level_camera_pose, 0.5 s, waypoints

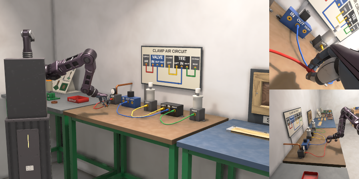R -206 484 2265, 33 94 6, 86 -33 39, 7, tips 12 28 105, 19 47 105, 7 49 106, -9 36 47, -18 35 43. Base. Camera 549, 0 16 99, 100 0 0
R449621816533594506586467539007t500500500i500500500m500500500r500500500l500500500 B500500500

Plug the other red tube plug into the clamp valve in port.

R448620816534594506586467539000t503527489i498489495m497486493l500500501 B490470539
